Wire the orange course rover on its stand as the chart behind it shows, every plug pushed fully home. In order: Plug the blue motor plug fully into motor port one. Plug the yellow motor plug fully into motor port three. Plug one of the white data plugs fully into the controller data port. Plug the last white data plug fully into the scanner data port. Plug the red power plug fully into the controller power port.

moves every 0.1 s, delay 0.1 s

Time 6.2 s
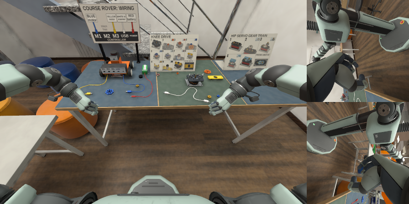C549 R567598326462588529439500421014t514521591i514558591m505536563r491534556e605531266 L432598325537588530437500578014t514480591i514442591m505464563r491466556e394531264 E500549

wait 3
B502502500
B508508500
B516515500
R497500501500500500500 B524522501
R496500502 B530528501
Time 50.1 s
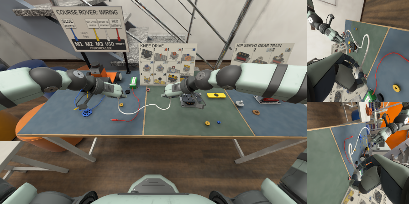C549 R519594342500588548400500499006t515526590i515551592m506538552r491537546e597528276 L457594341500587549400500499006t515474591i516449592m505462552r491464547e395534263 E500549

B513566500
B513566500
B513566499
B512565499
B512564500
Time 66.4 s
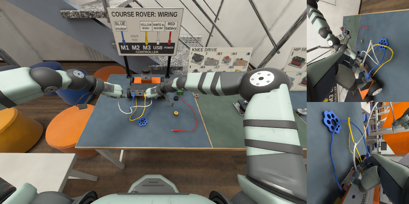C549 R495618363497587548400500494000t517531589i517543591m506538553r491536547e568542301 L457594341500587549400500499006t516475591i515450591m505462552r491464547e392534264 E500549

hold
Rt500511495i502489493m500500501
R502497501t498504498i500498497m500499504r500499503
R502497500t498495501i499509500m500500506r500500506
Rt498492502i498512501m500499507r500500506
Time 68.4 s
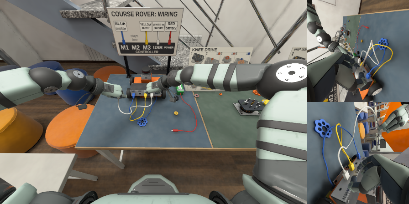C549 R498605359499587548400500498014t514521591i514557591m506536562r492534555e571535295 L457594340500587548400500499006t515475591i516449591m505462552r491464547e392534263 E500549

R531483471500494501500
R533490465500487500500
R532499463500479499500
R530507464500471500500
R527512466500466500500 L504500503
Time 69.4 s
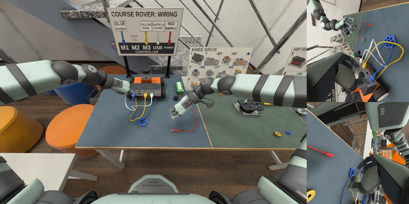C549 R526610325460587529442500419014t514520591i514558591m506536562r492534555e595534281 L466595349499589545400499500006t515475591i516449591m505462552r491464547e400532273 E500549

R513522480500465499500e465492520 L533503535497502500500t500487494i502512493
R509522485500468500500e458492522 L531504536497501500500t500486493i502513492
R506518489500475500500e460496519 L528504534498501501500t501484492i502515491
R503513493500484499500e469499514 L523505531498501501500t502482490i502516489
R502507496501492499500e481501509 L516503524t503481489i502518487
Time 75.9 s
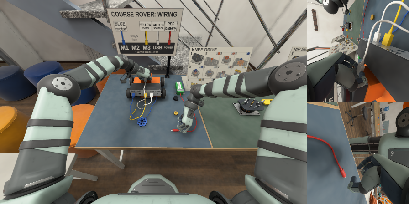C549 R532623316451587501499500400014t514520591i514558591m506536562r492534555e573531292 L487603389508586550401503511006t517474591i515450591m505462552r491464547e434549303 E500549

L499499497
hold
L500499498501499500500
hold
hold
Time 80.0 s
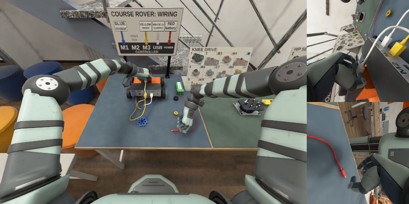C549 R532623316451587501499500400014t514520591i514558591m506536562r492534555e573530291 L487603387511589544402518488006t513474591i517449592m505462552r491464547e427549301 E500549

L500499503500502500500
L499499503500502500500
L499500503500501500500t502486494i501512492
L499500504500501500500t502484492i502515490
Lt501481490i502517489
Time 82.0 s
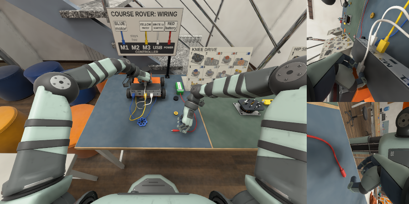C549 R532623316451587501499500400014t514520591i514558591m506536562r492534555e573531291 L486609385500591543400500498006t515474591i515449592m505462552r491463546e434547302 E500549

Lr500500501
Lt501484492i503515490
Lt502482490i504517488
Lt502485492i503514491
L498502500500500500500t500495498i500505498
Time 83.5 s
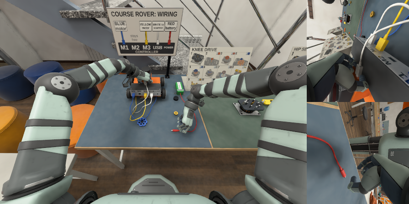C549 R532623316451587501499500400014t514520591i514558591m506536562r492534555e573531292 L485609386499590543400501497018t514482590i514441591m505463557r491465552e434548302 E500549

Lt501493498i501506498m500501504r500500502
Lt502483495i503515494m500500499r500500499
Lt503477490i505522488m500500497
Lt502482492i503516491r500500498
Lt501486494i502512495m500500497r500500498
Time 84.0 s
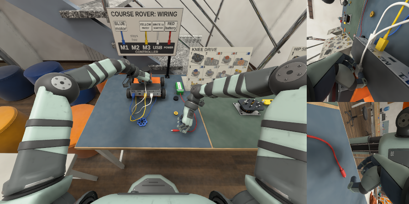C549 R532623316451587501499500400014t514520591i514558591m506536562r492534555e573531291 L485609386499590543400501498006t515475589i515448589m505463559r491466553e434548302 E500549

Lt501491496i502508497m500500498
Lt500497498i500504498m501500500r501500500
Lt500501500i500500499m500500502r500500501
L500499499t500502501
Lt500502500i500499500
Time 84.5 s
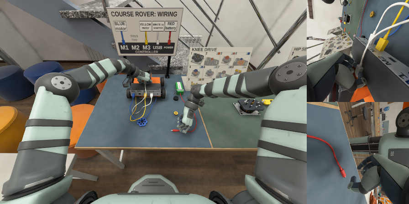C549 R532623316451587501499500400014t514520591i514558591m506536562r492534555e573531292 L485609386499590543400501497006t514474589i515447589m506463559r492466552e434548302 E500549

Lt500501500
hold
Lr500500501
hold
hold
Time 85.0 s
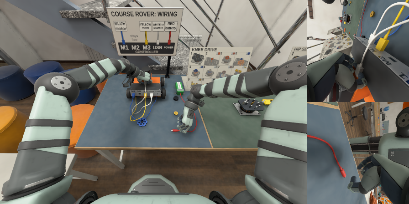C549 R532623316451587501499500400014t514520591i514558591m506536562r492534555e573531291 L485609386499590543400501497008t515476590i515447589m505463559r491466553e434548302 E500549

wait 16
Lr500500499
hold
hold
hold
hold
Lr500500501
hold
hold
hold
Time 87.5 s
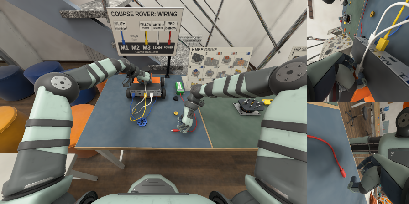C549 R532623316451587501499500400014t514520591i514558591m506536562r492534555e573530291 L485609386499590543400501497008t514476590i515447589m505463559r491466553e434548302 E500549

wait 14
Lr500499500
hold
hold
hold
hold
L500499497501499500500r500501500
L500499495503498500500e494500499
L500499492504497501500e491497497
L500499493504497501500
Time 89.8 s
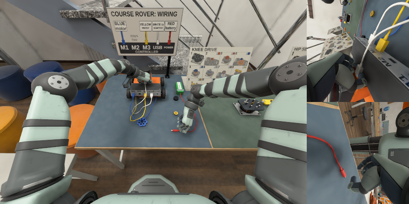C549 R532623316451587501499500400014t514520591i514558591m506536562r492534555e573530291 L486609385499589545400501496008t514476590i515447589m505463559r491466553e432547302 E500549

L501499495503498500500
L500500497
hold
hold
hold
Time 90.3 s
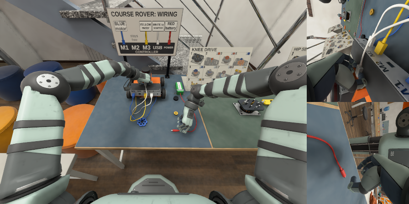C549 R532623316451587501499500400014t514520591i514558591m506536562r492534555e573531291 L486609384497587549400500493008t514476590i515447589m505463559r491466553e430545300 E500549

Lt500500501
Lt500501500
L500497499t500502500i500498500
L500497499
Lt500502500i499496500m500500501r500500501
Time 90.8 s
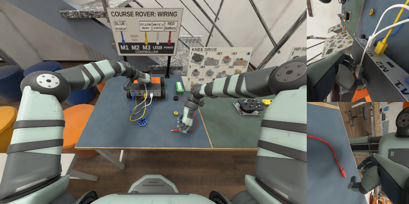C549 R532623316451587501499500400014t514520591i514558591m506536562r492534555e573531292 L486609384497587548400500493009t514477590i515446589m505463559r491466553e430545300 E500549

L500499498t500502500i499496501m500500502
L500499497t500503501i499496502m500500502r500500502
Lm500500502
hold
hold
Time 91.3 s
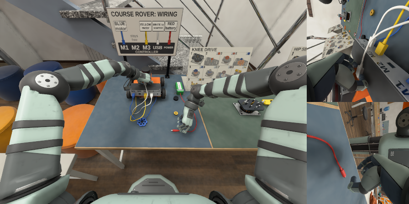C549 R532623316451587501499500400014t514520591i514558591m506536562r492534555e573531292 L486609383497587548400500493016t514480591i514441591m505463562r491466555e430545300 E500549

L499499498t500501500i500499500
L499500497500499500500
L500501496498495500500
L500501496497491500500
hold
L500500498499498500500
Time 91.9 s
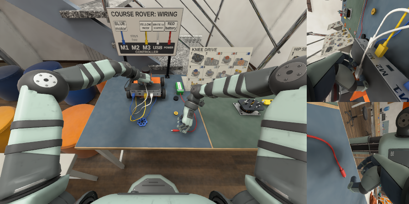C549 R532623316451587501499500400014t514520591i514558591m506536562r492534555e573531291 L486609382493589546401500486017t514481591i514440591m505463562r491466555e430544300 E500549

L500500499
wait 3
Lt499500500
L500501499i500500501
hold
hold
Lt501498500i500501501
L499501499t501495500i500505500
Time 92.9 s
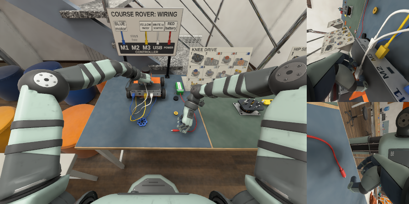C549 R532623316451587501499500400014t514520591i514558591m506536562r492534555e573531292 L486609382493589545401500484017t513481590i514440591m505463562r491466555e430544300 E500549

hold
Li501505500
Lt500498500i500505500
hold
Lt500498500i500504501
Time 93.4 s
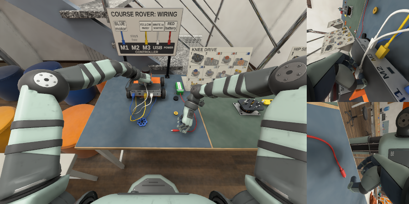C549 R532623316451587501499500400014t514520591i514558591m506536562r492534555e573531292 L486609382493589545401500484008t514476590i515447591m505463562r491466555e430544300 E500549

Lt500497500i500504501
Lt500501500i500501500
Lt501494497i502507496m500500499r500500499
Lt502486492i503513491m500500497r500500498
Lt503481490i504517489
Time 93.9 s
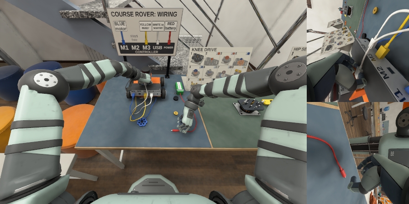C549 R532623316451587501499500400014t514520591i514558591m506536562r492534555e573531292 L486609382493589545401500484006t514475590i516449591m505463562r491466555e430544300 E500549

Lm500500497r500500498
Lt503480489i504518489m500500497r500500498
Lr500500498
Lm500500497r500500498
hold
Lm500500498r500500498
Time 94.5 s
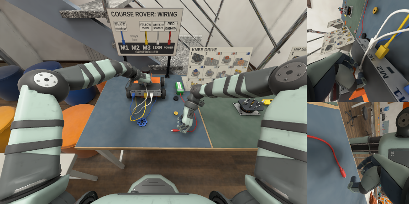C549 R532623316451587501499500400014t514520591i514558591m506536562r492534555e573531292 L486609382493589545401500484005t515474590i515449591m505463556r491466551e430544300 E500549

Lm500500498r500499498
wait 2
L499499498t502481489m500499499r500499498
L499495497
L500491497501501500500t502482490i504517489m500499499
L500488497501503500500t502487493i503513493r500499499
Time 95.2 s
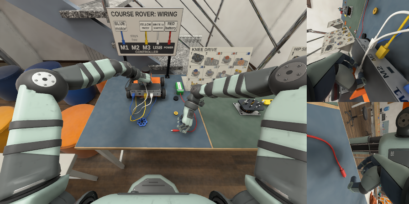C549 R532623316451587501499500400014t514520591i514558591m506536562r492534555e573531291 L486608382493589545401500484006t515474591i515449591m505462553r491465547e430543299 E500549

L500489497500506500500t501492496i502509496m500500499
L500491499500508499500
L501494501500508499500
L500496502500507500500i501509495
L500498502
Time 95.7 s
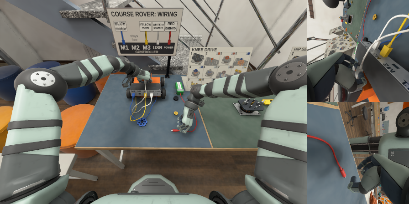C549 R532623316451587501499500400014t514520591i514558591m506536562r492534555e573531291 L486604382499589546400501496006t515475591i516449592m505462552r491464547e430543299 E500549

L500499502
hold
hold
hold
L501499500498501500500
L502499501496501501500
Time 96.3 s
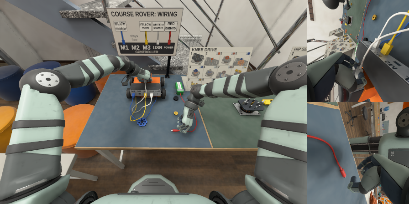C549 R532623316451587501499500400014t514520591i514558591m506536562r492534555e573531291 L486603383499589546400500498006t515475591i515449591m505462552r491464547e431543300 E500549

L502499501495501501500
L502499501496501501500
hold
hold
L499499498500500500500
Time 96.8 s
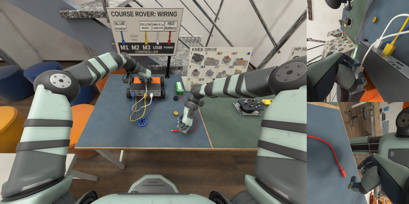C549 R532623316451587501499500400014t514520591i514558591m506536562r492534555e573531291 L487604384499592540400499500006t515475591i515449591m505462552r491464547e436546302 E500549

hold
hold
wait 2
L500499499499499500500
L500499500498498501500t500489495i502510495
L500499500499498501500i502510494
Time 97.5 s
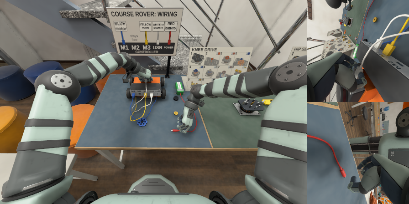C549 R532623316451587501499500400014t514520591i514558591m506536562r492534555e573531291 L487603384499592539400499499006t515475591i515449591m505462552r491464547e437546302 E500549

L500499501
L500499501500500500500
L500500501500501500500t501486493i503513493
L499500501500502500500t501484491i503515491m500500501
L499499501499503499500t501481489i504517489
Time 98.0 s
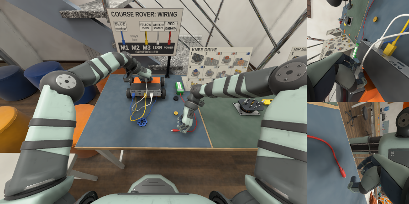C549 R532623316451587501499500400014t514520591i514558591m506536562r492534555e573531292 L488604385498593538400498499006t515475591i515450591m505462552r491464547e438546303 E500549

L499499501499503499500t501479488i504519487
L499499501500502500500t501477486i504520485
Lt501476485i505521484
L500499501500501500500
hold
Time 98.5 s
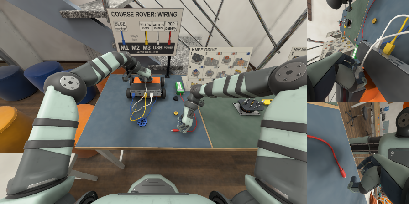C549 R532623316451587501499500400014t514520591i514558591m506536562r492534555e573531292 L487603385499593537400498503006t516475591i516450591m505462553r491464547e439548303 E500549

hold
hold
L500500500501500501500
L500499500501500503500
L500499499500500505500
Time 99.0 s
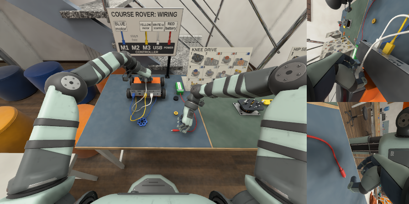C549 R532623316451587501499500400014t514520591i514558591m506536562r492534555e573531292 L487604385499593537400497503006t516475591i515450591m505462553r491464547e440548304 E500549

L500499499500500506500
L500499500500501505500
L500499500500501503500
L500499501500501500500
L499499501500501498500
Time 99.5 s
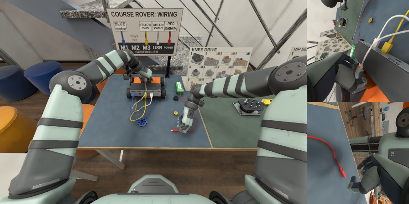C549 R532623316451587501499500400014t514520591i514558591m506536562r492534555e573531292 L487604385492593536401490504006t516475591i515450591m505462553r491464547e444547303 E500549

L499499501501501497500
L499500502
L499500502500500499500
hold
hold
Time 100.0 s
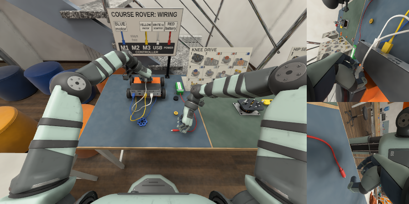C549 R532623316451587501499501400014t514520591i514558591m506536562r492534555e573531292 L487604386495593536400493505006t516475591i515450591m505462553r491464547e443548304 E500549

Lt501474481i505523481
Lt502473479i506524479
L500499503t502472479i506525479
L500499504501501500500
L500499504501502500500
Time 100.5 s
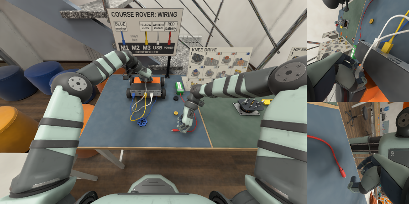C549 R532623316451587501499501400014t514520591i514558591m506536562r492534555e573531292 L487604386495593536400493505006t517474591i515449591m505462553r491464547e443548304 E500549

L500500504
hold
hold
hold
hold
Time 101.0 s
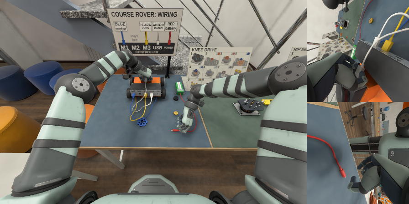C549 R532623316451587501499500400014t514520591i514558591m506536562r492534555e573531292 L487604387496593537400493507005t518474591i515450591m505462553r491464547e444550305 E500549

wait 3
L500499501503500500500
L500499500507500500500t500471476i507526477
L499499499511500500500t500471475i507526476
L500498499513500500500
L500497500512500500500i507527476
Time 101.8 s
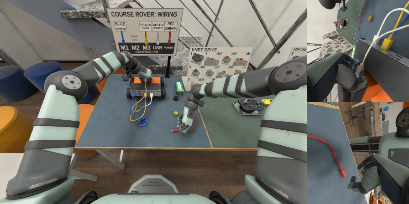C549 R532623316451587501499500400014t514520591i514558591m506536562r492534555e573531292 L487604387496589545400492506005t518474591i515449591m505462553r491464547e440546303 E500549

L499498502510501500500
L500498504506502500500
L500498505502502500500
L500499505
L500499505501501500500
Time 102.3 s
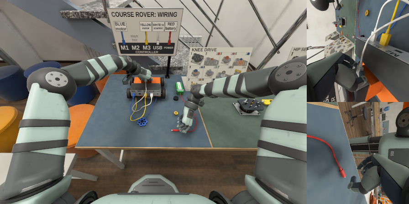C549 R532622316451587501499501400014t514520591i514558591m506536562r492534555e573531292 L487603388497582556401491507005t518473591i515448591m505462553r491464547e436543301 E500549

hold
L500499504
Lt499473476i507528474
hold
hold
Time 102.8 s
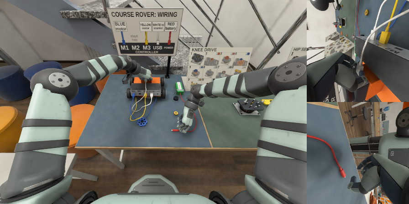C549 R532623316451587501499500400014t514520591i514558591m506536562r492534555e573531292 L487603389497582557401491508005t518473590i515448591m505462553r491464547e436544302 E500549

L501499502
hold
L501499502500501500500
hold
hold
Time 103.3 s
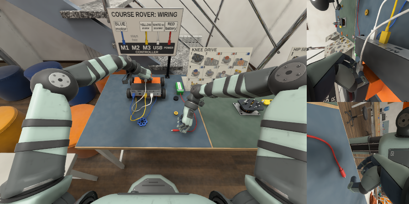C549 R532623316451587501499500400014t514520591i514558591m506536562r492534555e573531292 L487603389498582557401492508005t516472590i515448591m505462553r491464547e436544302 E500549

L501499500t501477484i505524482
L501499499t499491496i502510496
Lt500501500i500500501
Li500499500
Lt500501500i499498500
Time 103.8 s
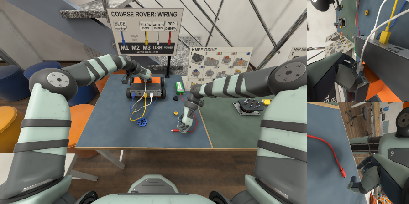C549 R532623316451587501499500400014t514520591i514558591m506536562r492534555e573531292 L487603388498582557401492508006t517474591i516448592m505462553r491464547e436544301 E500549

hold
Lt500502499i500496499
L499499498t499507499i499494500m500501503r500501502
Lt498508499i499494500m500500505r500502505
Lt498504500i499497500m500500505r500502506
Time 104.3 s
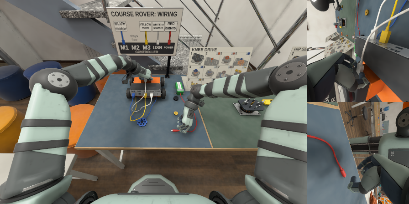C549 R532623316451587501499500400014t514520591i514558591m506536562r492534555e573531291 L487603388498582557401491508012t516477590i515444591m505463554r491464547e436544301 E500549

Lt499500500m500500505r500502505
Lt499498501i500501500m500501504r500500504
Lm500501503r500500503
Lm500500502
hold
